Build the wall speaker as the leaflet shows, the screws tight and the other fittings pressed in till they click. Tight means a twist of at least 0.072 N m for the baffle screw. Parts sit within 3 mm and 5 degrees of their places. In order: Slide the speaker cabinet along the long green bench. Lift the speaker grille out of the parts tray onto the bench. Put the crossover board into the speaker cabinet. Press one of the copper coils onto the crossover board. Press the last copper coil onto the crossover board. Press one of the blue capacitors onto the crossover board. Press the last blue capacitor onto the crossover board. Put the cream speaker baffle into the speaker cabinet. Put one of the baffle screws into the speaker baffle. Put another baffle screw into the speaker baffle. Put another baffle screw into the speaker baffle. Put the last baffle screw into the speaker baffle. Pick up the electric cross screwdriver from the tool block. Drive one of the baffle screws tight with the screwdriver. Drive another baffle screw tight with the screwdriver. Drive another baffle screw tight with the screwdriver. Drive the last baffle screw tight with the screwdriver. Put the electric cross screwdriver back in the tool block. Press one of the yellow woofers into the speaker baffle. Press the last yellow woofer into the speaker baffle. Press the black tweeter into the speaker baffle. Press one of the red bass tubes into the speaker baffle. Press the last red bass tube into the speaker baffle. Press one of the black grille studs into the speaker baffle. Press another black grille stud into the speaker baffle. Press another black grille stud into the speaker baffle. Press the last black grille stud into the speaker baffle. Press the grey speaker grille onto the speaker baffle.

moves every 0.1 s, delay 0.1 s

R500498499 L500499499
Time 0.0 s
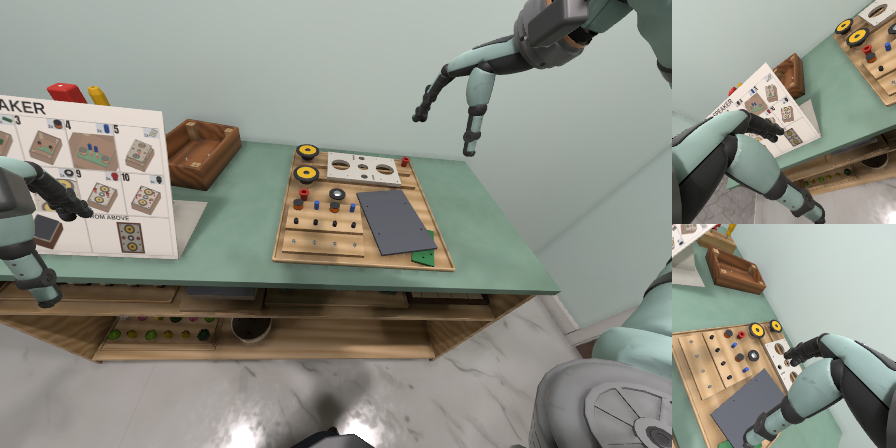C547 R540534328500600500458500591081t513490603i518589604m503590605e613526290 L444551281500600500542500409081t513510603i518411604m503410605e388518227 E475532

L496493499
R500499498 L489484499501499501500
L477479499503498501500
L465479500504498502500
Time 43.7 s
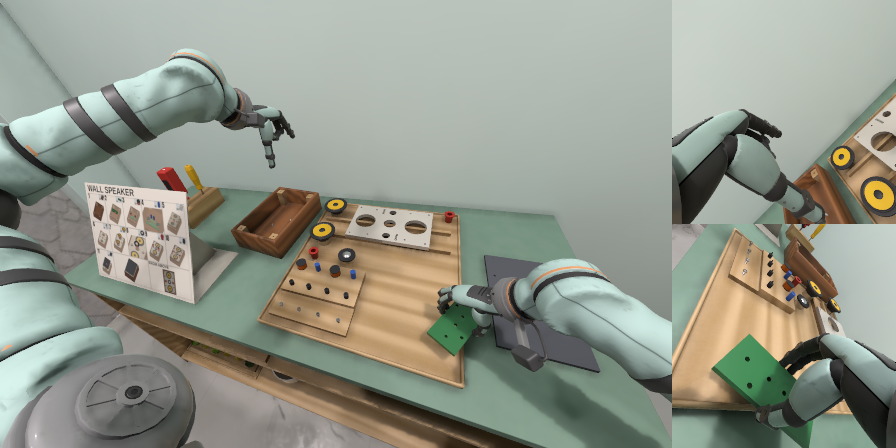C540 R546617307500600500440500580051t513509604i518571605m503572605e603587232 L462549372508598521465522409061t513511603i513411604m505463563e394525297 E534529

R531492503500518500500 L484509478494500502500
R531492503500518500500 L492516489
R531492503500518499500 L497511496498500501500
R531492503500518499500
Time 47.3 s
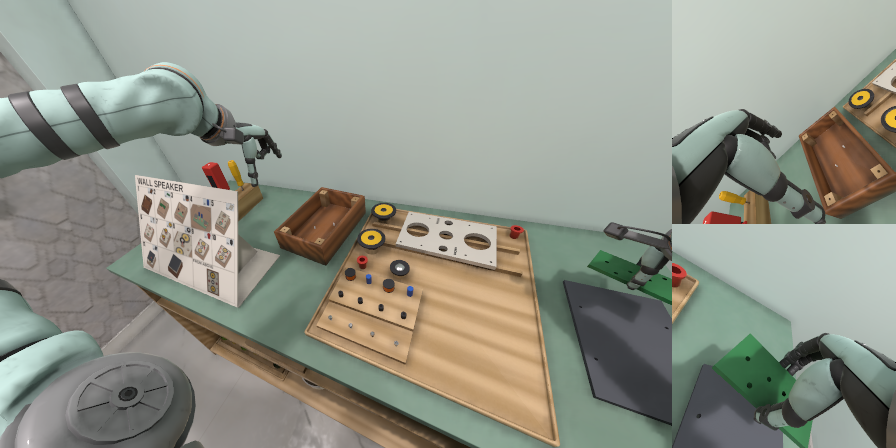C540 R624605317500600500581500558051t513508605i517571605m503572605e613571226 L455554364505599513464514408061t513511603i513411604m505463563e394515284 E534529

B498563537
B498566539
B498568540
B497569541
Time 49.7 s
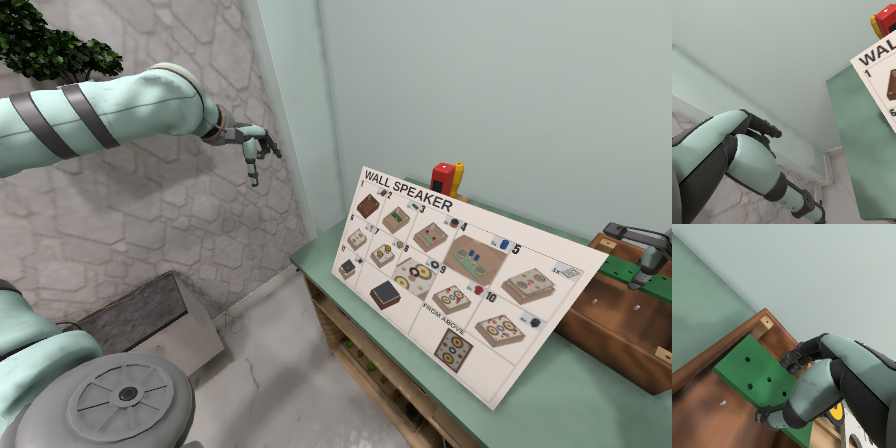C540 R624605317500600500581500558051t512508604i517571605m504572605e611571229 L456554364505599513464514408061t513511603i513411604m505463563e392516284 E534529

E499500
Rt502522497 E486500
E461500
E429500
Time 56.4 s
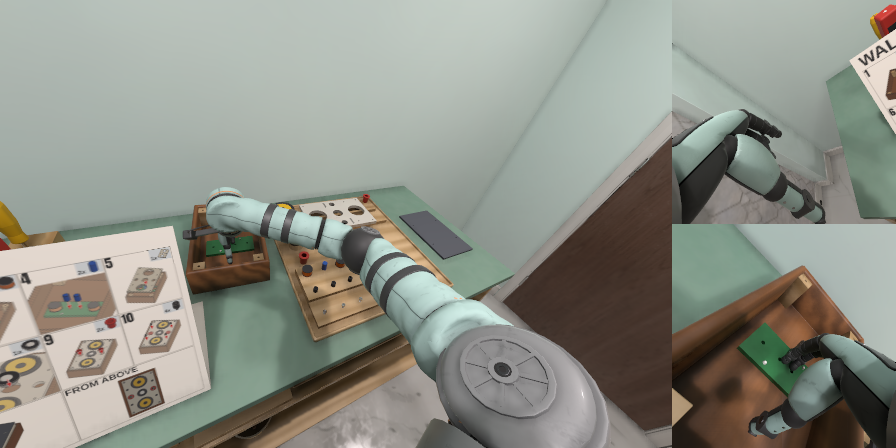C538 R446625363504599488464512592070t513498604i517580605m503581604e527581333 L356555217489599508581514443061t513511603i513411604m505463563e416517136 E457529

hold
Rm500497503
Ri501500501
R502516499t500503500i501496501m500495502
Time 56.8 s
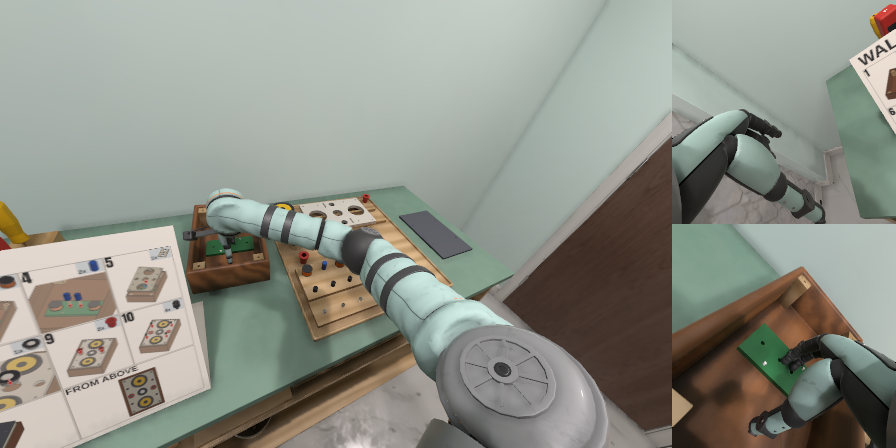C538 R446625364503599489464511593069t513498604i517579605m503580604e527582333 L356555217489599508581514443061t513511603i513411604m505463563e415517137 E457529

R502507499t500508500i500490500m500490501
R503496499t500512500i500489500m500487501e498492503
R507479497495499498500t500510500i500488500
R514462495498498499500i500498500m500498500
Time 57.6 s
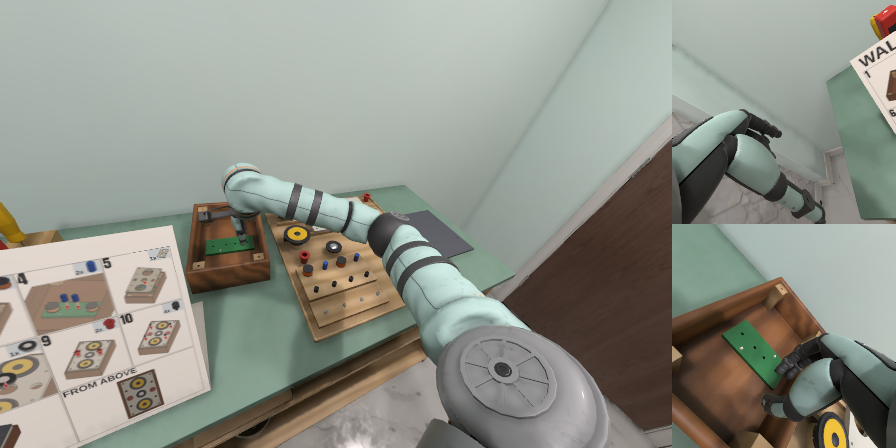C539 R459608359505599489457512589032t513520604i517563605m503566605e539573337 L356554216489599508581514442061t513511603i513411604m505463563e417516135 E457529

R547493491502491502500i500504500m500501500
R548497490503491501500
R548501490503491501500
R548505490503491502500
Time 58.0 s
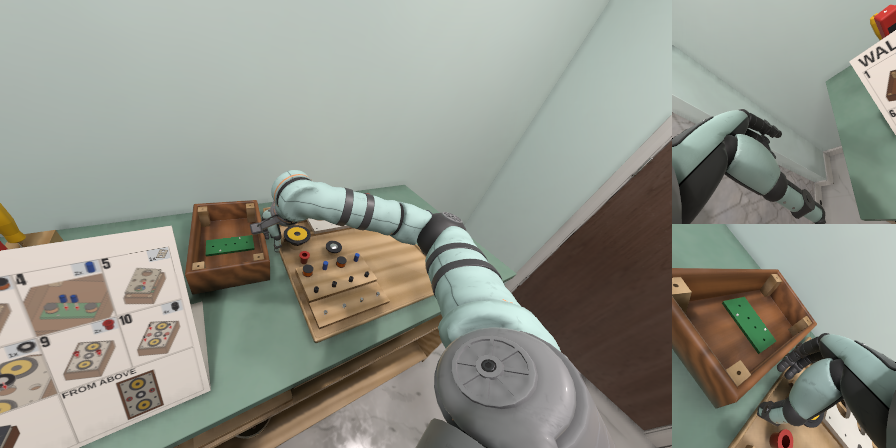C539 R480606355503600495445506583041t512513604i517566605m503566605e563569336 L356554216489599508581514442061t513511603i513411604m505463563e417516135 E457529

R546509490503491502500
R541513491503492501500
R529516494502494501500
R517516496501496500500
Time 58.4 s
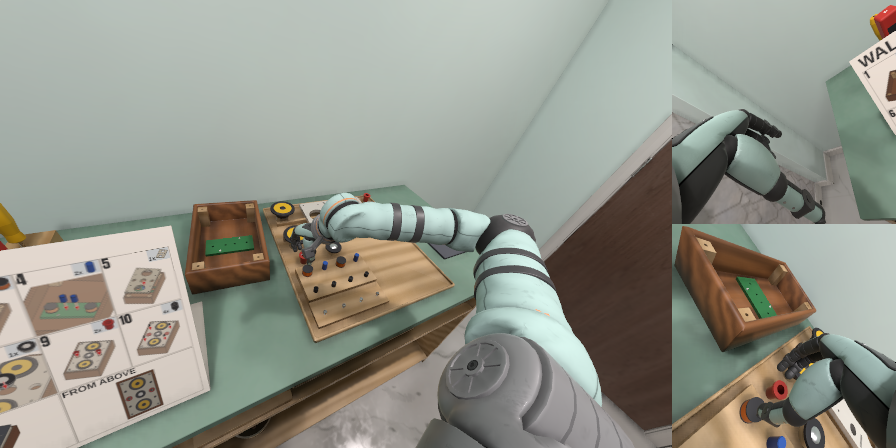C539 R498611351500600500434500576042t512512604i517566605m503567605e586561328 L356554217489599508581514442061t513511603i513411604m505463563e417516135 E457529

R507511498
R502503499
hold
hold
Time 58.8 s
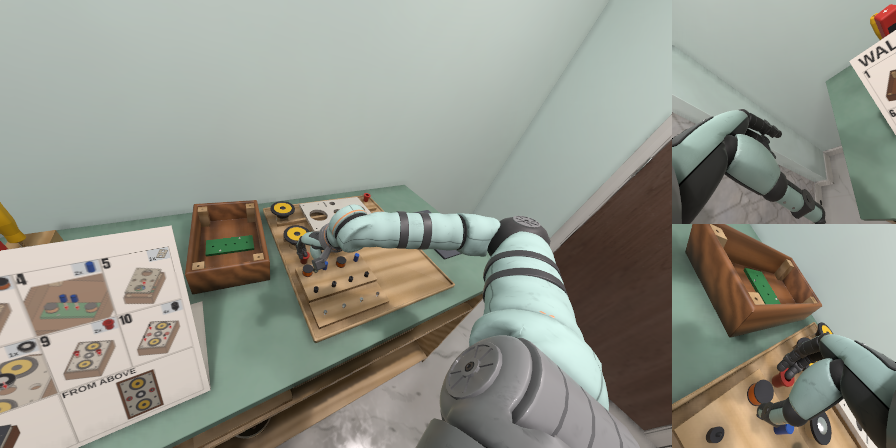C539 R501615351500600500433500574042t512512604i517566605m503567605e590559325 L356554217489599508581514442061t513511603i513411604m505463563e417516135 E457529

R501508500500500501500
R500517501
R500518500
R500514500
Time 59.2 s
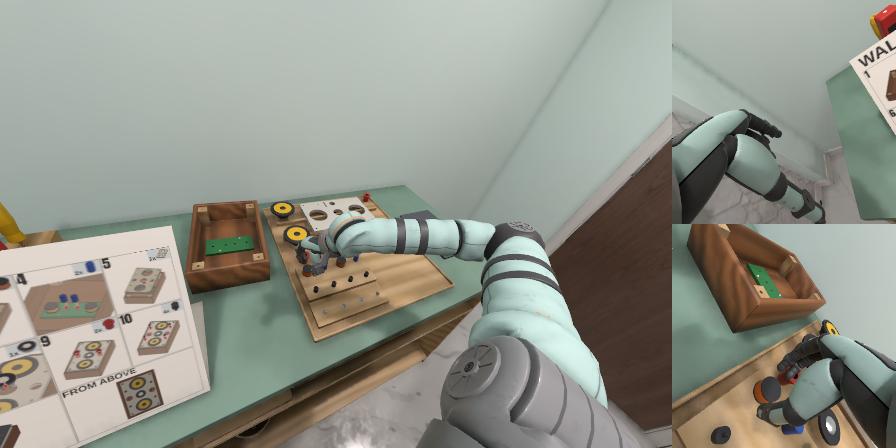C539 R501620351500600500433500574042t512512604i517566605m503567605e590562325 L356554217489599508581514442061t513511603i513411604m505463563e417516135 E457529

R500507499
R501501499
hold
hold
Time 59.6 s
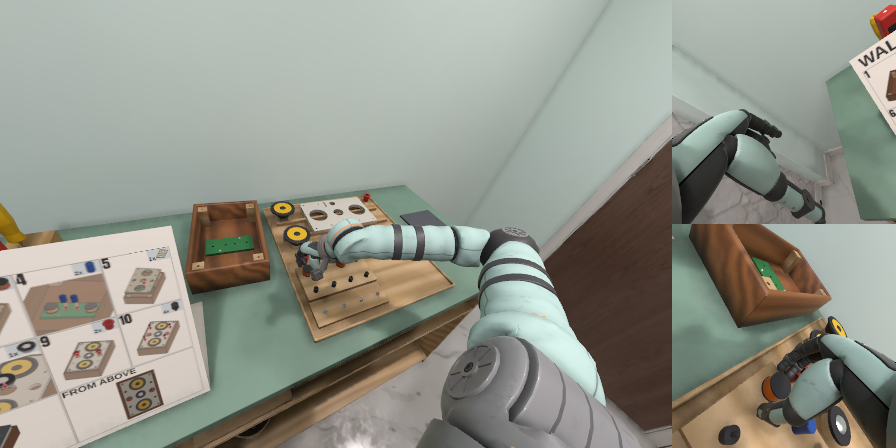C539 R501623351500600500433500574042t512512604i517566605m503567605e590566325 L356554217489599508581514442061t513511603i513411604m505463563e417516135 E457529

Rt500504500i500498500m500498500
Rt500506500i500495500m500495500
Rt500506500
Rt500505500i500496500m500495500
Rt500504500i500496500m500496500
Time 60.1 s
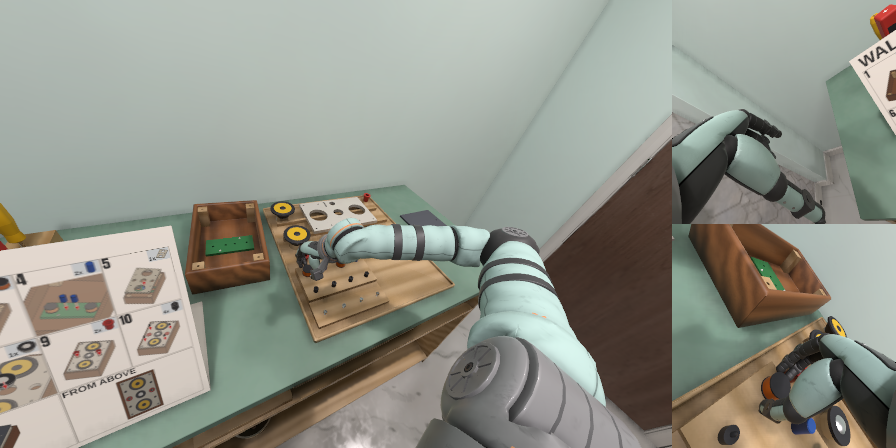C539 R501623351500600500433500574033t512517604i517562605m503563605e590566325 L356554217489599508581514442061t513511603i513411604m505463563e417516135 E457529

Rt500504500i500496500m500496500
Rt500504500i500496500m500496500
Rt500504500i500496500m500496500
Rt500504500i500496500m500496500
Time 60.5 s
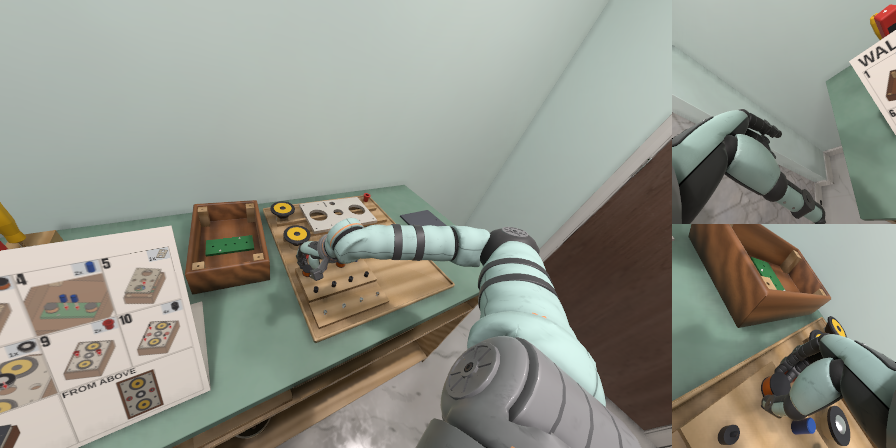C539 R501623351500600500433500574024t513521605i517558605m503558605e590566325 L356554217489599508581514442061t513511603i513411604m505463563e417516135 E457529

Rt500499500i500501500m500495500
Rt500503499i500499500m501500500
Rt501508498i500496499m500500499
Rt501510498i500495499m500499499
Rt501508498
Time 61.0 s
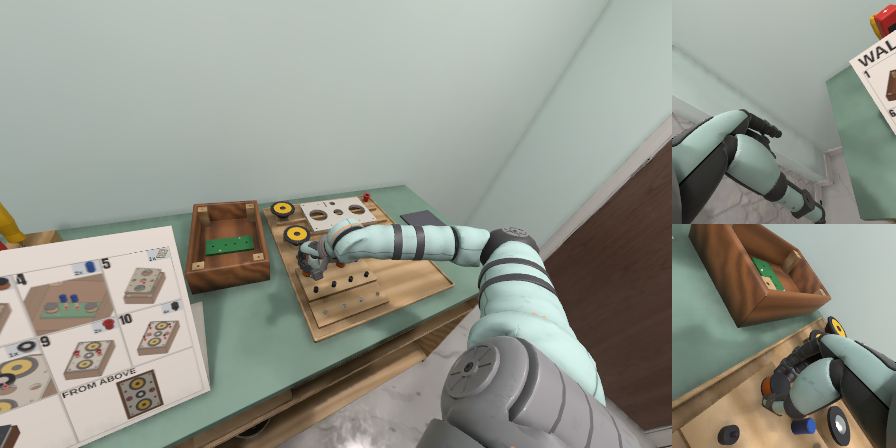C539 R501623351500600500433500574021t513523604i518557605m503556605e590566325 L356554217489599508581514442061t513511603i513411604m505463563e417516135 E457529

Rt500507498i500495499m500497499
hold
Rt500507498
Rt501508498
hold
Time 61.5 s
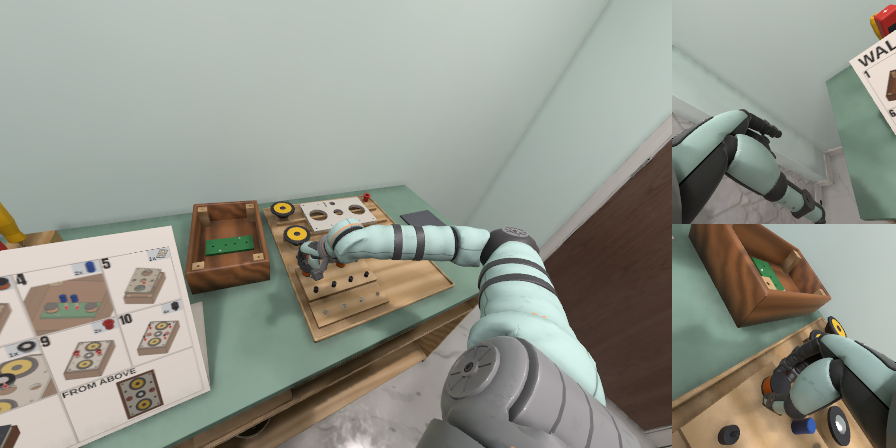C539 R501623351500600500433500574020t513523604i518556605m503556605e590566325 L356554217489599508581514442061t513511603i513411604m505463563e417516135 E457529

R500499499
Ri499494498
Rt501509498m501497499
hold
hold
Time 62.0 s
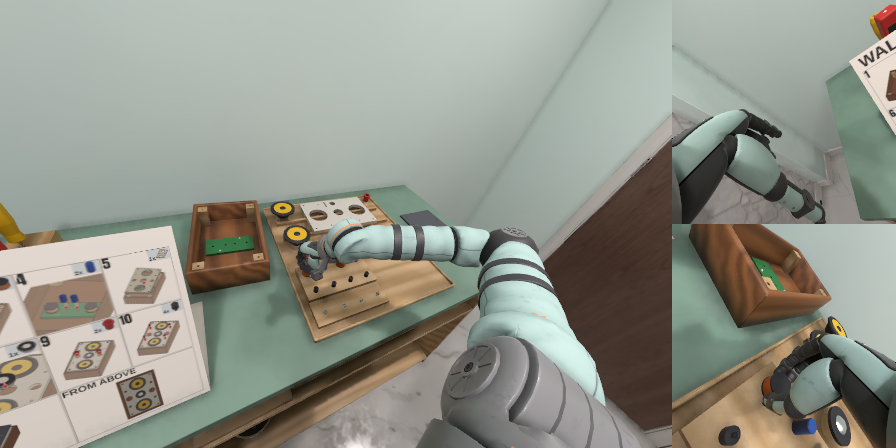C539 R500623351500600500433500574020t513523604i517556605m503556605e590566325 L356554217489599508581514442061t513511603i513411604m505463563e417516135 E457529

R500487499i500494499
R498476501t501510498
R489470508500502500500m500496499
R478467516500503500500
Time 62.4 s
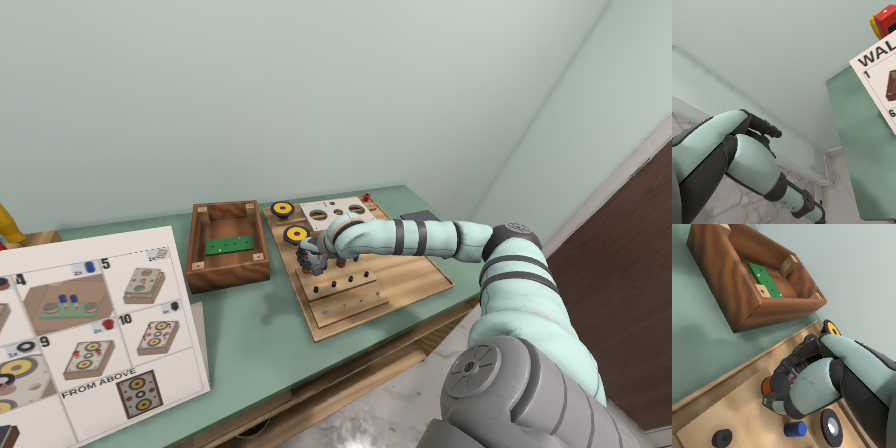C539 R500619351500600500433500574020t513523604i518556605m504556605e589563326 L356554217489599508581514442061t513511603i513411604m505463563e417516135 E457529

R470471522500504500500i500493498
R465477524500504500500
R461481523500504500500
R459484520501505500500
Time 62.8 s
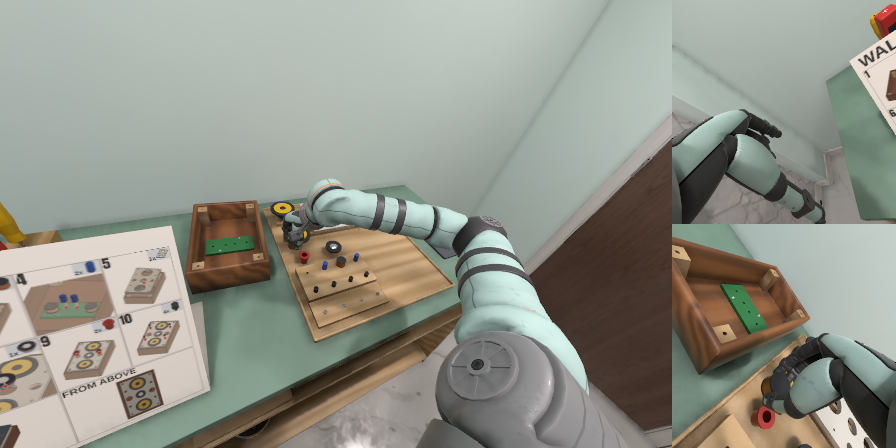C539 R487607361500600499437501578020t513523605i518556605m504555605e576566332 L356554217489599508581514442061t513511603i513411604m505463563e417516135 E457529

R456489516501506501500
R454494512501506501500
R453500508501505500500
R452505504501505500500
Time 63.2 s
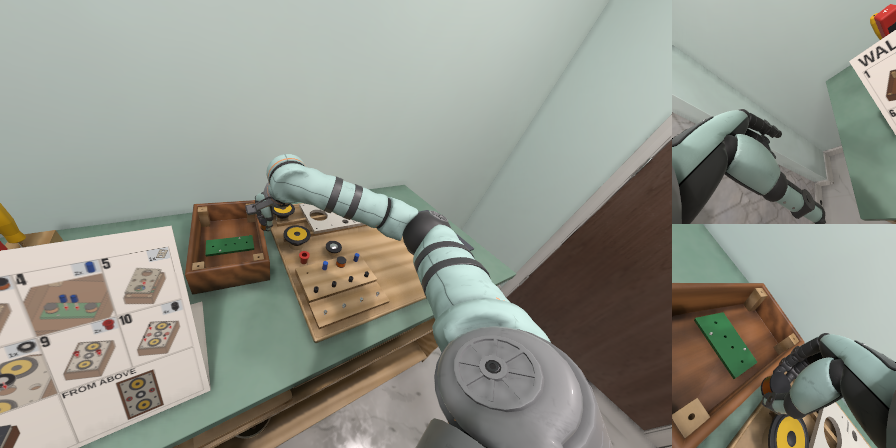C539 R467602368500600499444501583020t513523605i518556605m504555605e554570337 L356554216489599508581514442061t513511603i513411604m505463563e417516135 E457529

R453510500501505501500
R455514496501505501500
R458518493501505501500
R463522492501505501500
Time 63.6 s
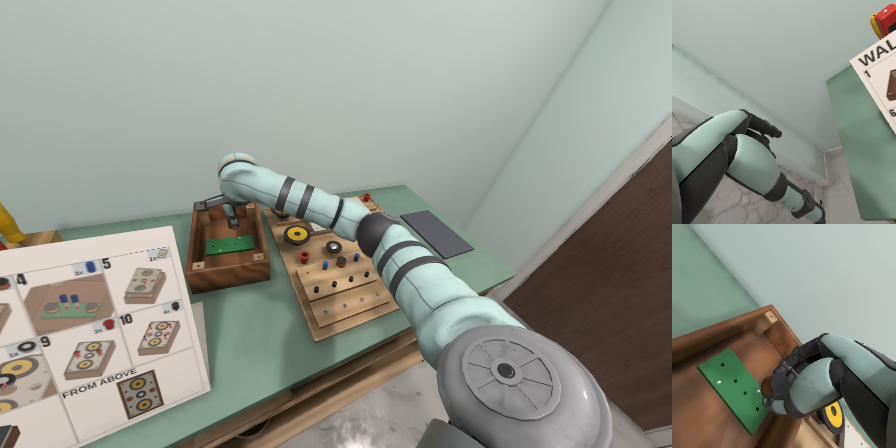C539 R446606368501600499450501586020t513523605i518556605m504555605e531574335 L356554216489599508581514442061t513511603i513411604m505463563e417516135 E457529

R474523494
R486521497
R496513499500501501500
hold
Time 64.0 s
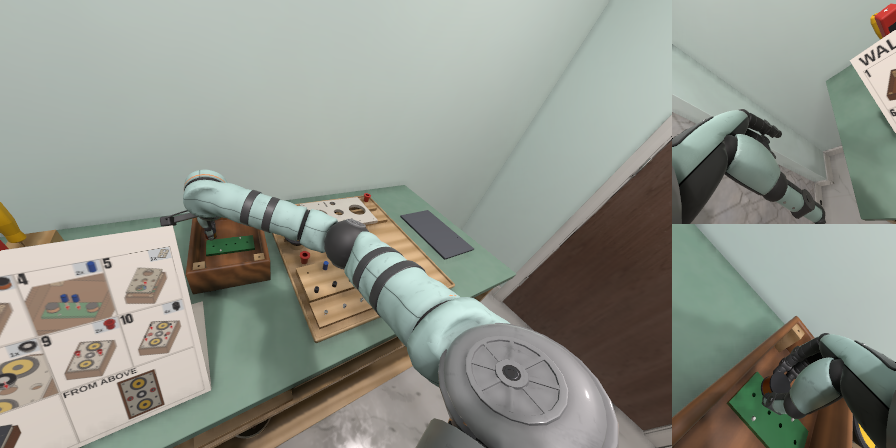C539 R434616366500600500454500589020t513523605i518556605m504555605e519577330 L356554216489599508581514442061t513511603i513411604m505463563e418516135 E457529

R502499500
hold
R501500499501500500500
R502505500
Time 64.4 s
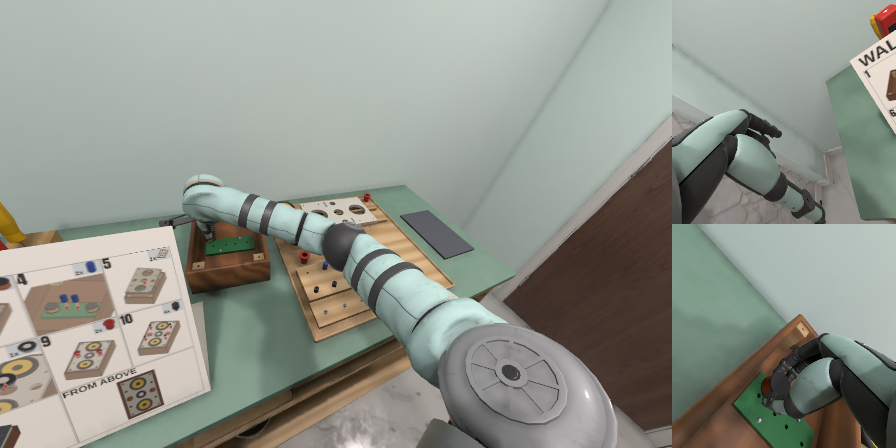C539 R433617366500600500454500589020t513523605i518556605m504555605e518578329 L356554216489599508581514442061t513511603i513411604m505463563e417516135 E457529

R503509501501500500500
R502509500
R501506500
R501503500
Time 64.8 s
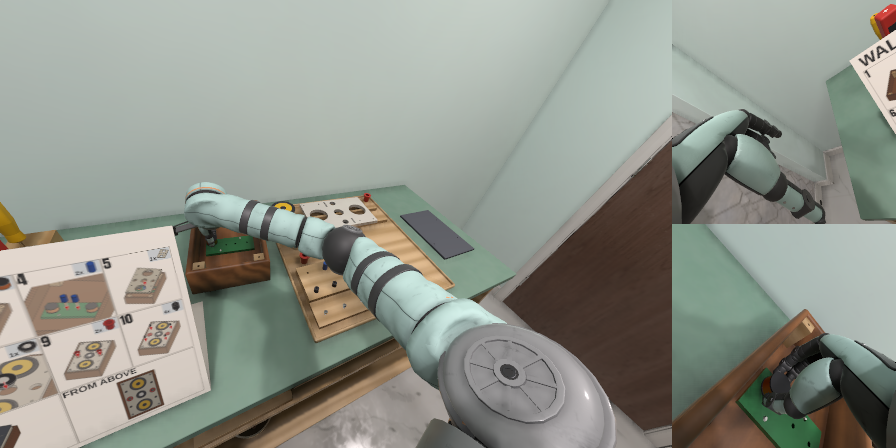C539 R434622366500600501454499589020t513523605i518556605m504555605e518579329 L356554216489599508581514442061t513511603i513411604m505463563e417516135 E457529

hold
R502498499
hold
hold
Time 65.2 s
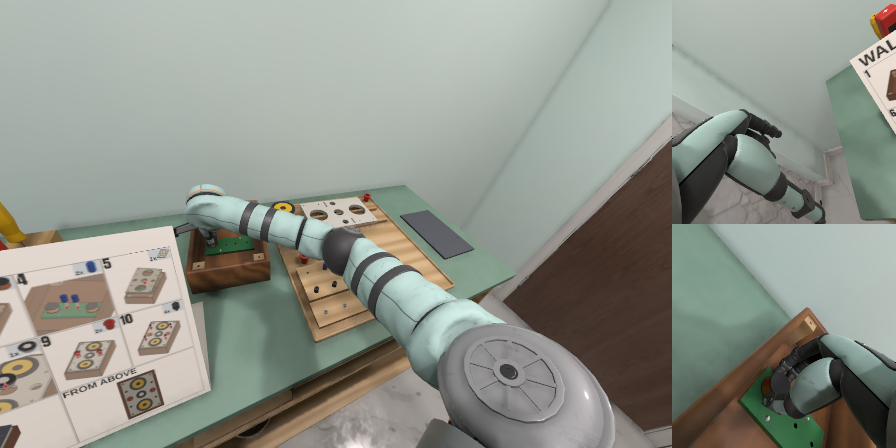C539 R434622366500600501454499589020t513523605i518556605m504555605e518580328 L356554216489599508581514442061t513511603i513411604m505463563e418516135 E457529

R501500499
R501502499499500500500
R501503499
R501503499
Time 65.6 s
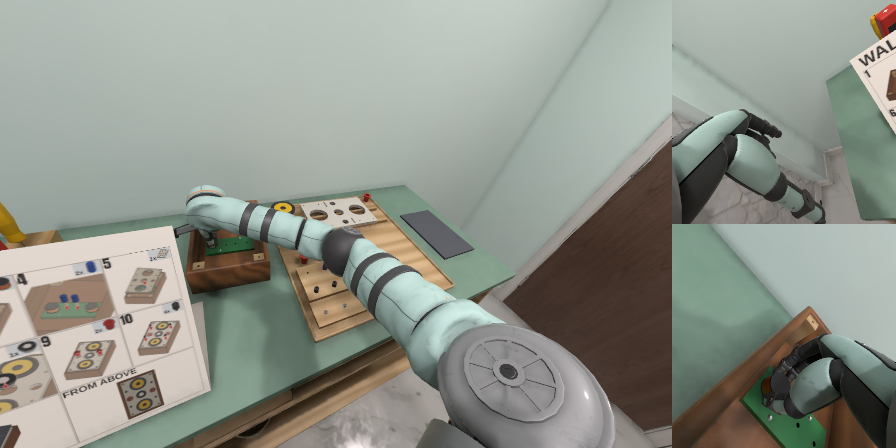C539 R434623366500600500454500589020t513523605i518556605m504555605e518580328 L356554216489599508581514442061t513511603i513411604m505463563e417516135 E457529

R502502499
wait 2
Rt501508498i499496499m500497499
Rt500503500i500498500m500499500
Rt500499500i500501500m500501500
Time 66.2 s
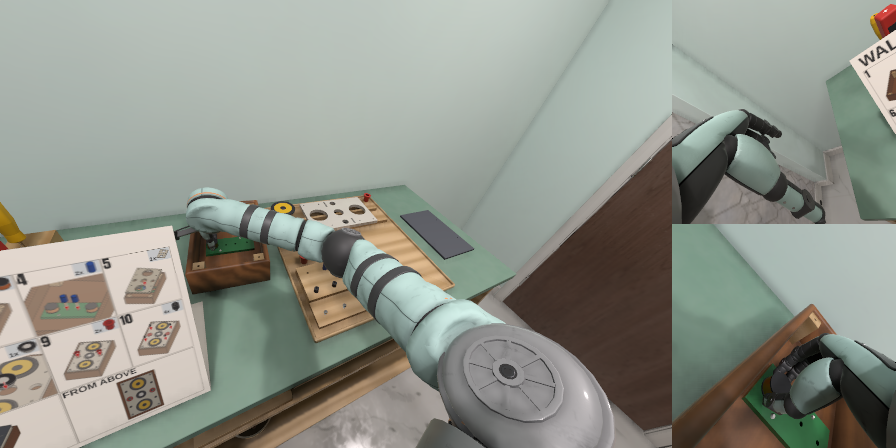C539 R434624366500600500454500589020t513523605i518556605m503555605e518581328 L356554216489599508581514442061t513511603i513411604m505463563e417516135 E457529

Rt500499500i500501500m500501500
Rt500498500i500502500m500502500
Rt500498500i500502500m500502500
Rt500494500i500505500m500506500
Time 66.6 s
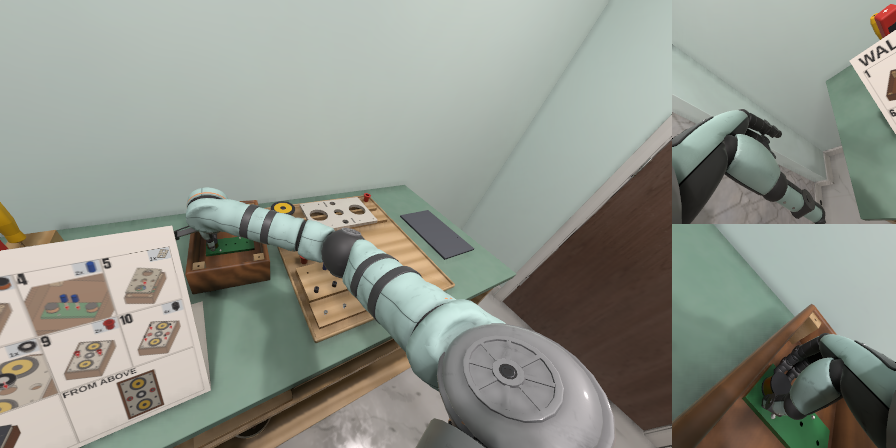C539 R434624366500600500454500589024t512521605i518558605m503558605e518581328 L356554216489599508581514442061t513511603i513411604m505463563e417516135 E457529

Rt500491500i500509500m500509500
Ri500507500m500507500
hold
hold
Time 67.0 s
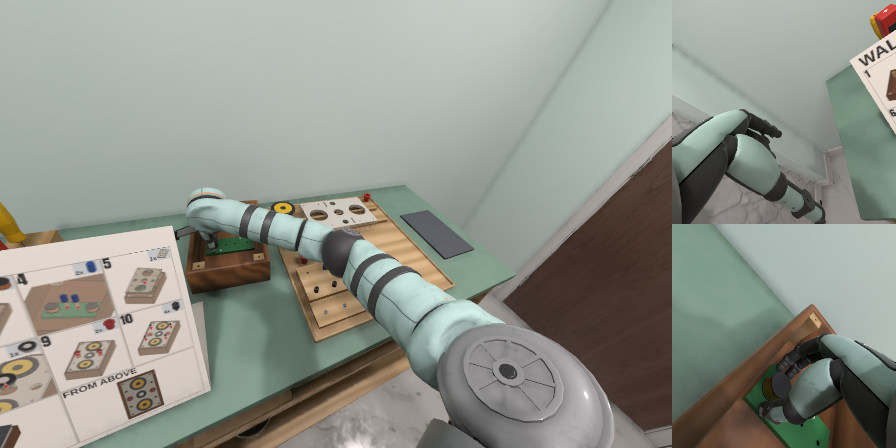C539 R434624366500600500454500589040t512513605i518566605m503566605e518581328 L356554216489599508581514442061t513511603i513411604m505463563e417516135 E457529

hold
R501497500
R501491500
R502486499
R504488494498499499500
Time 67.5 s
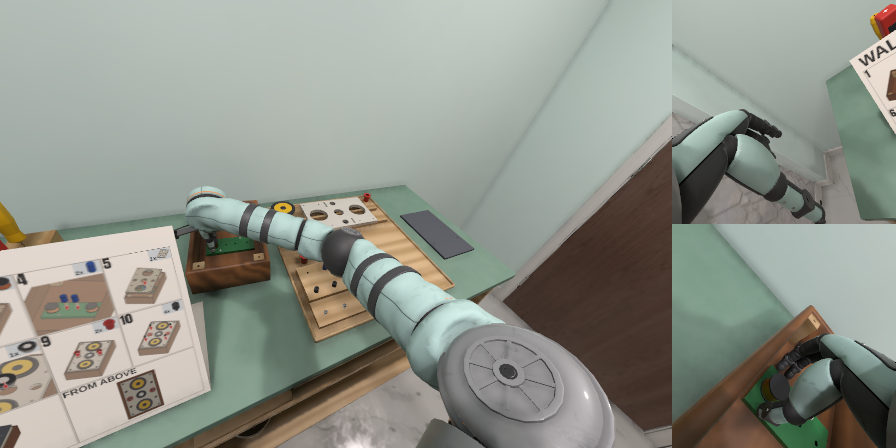C539 R434623366500600500454500589042t512512605i518567605m503566605e518580328 L356554216489599508581514442061t513511603i513411604m505463563e417516135 E457529

R507492489497499499500
R508497487496500498500
R508500488496500498500
R505503493
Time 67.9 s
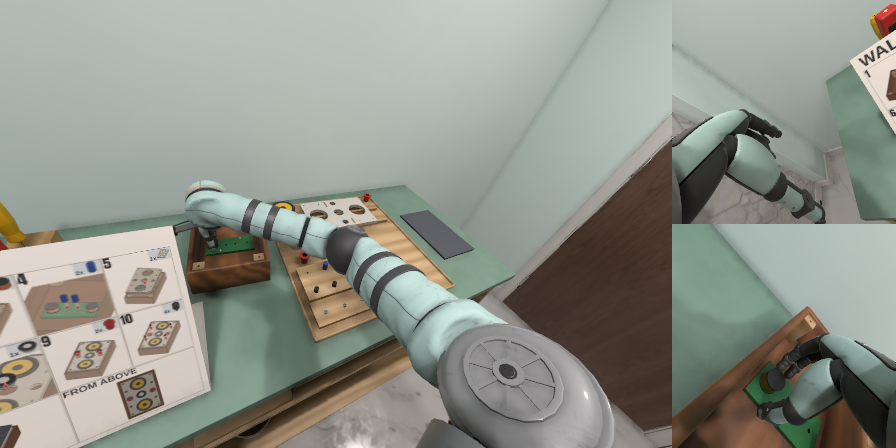C539 R436620362502600496454504588042t512512605i518567605m503567605e520580329 L356554216489599508581514442061t513511603i513411604m505463563e417516135 E457529

R502506497
R501510499i499499500
R501513499
R502516499498500499500
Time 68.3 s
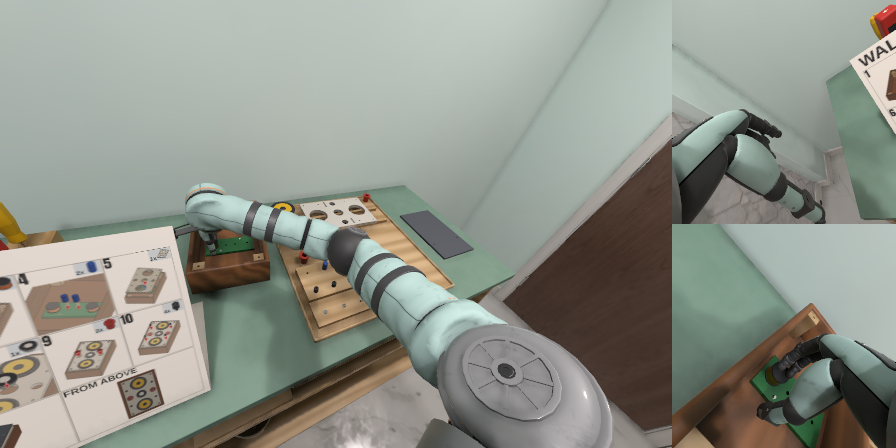C538 R436621361502600496453505588042t512512605i518567605m503567605e520581330 L356554217489599508581514442061t513511603i513411604m505463563e417516135 E457529

R502519499
hold
R502519499
Rm502498502
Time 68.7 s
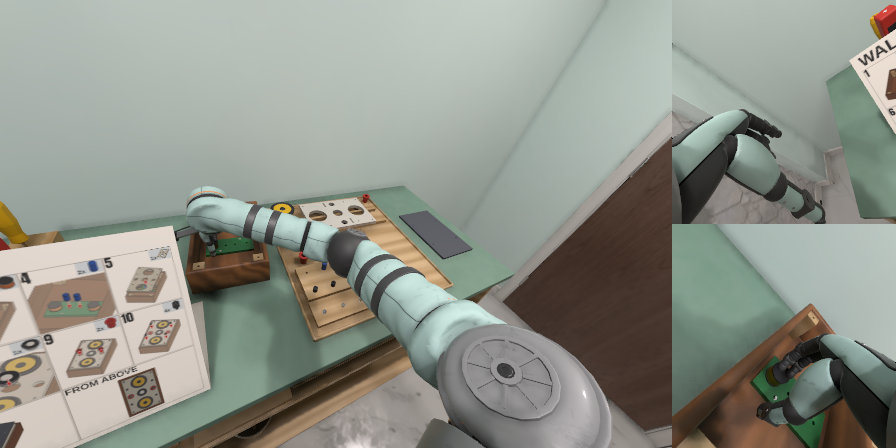C538 R435622362501600497453503588043t512512605i518567605m503567604e520582331 L356555217489599508581514443061t513511603i513411604m505463563e416517137 E457529

hold
R502516499
R502507498
R504494498i500499502e499492503
R511479499497502498500
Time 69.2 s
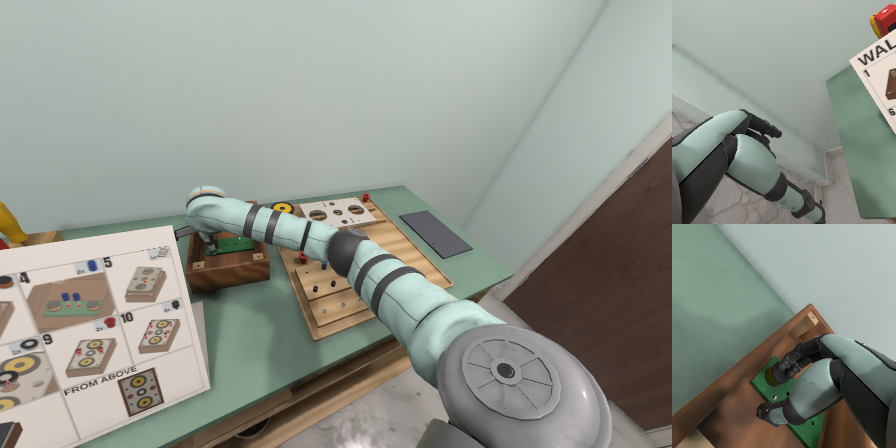C538 R436621362501600497454503589043t512512605i518567605m503567605e520581330 L356555217489599508581514442061t513511603i513411604m505463563e416517136 E457529

R522465499498504499500
R536466498499506500500i500500499m499500499
R546476499500507500500m499501499
R551485501501508500500
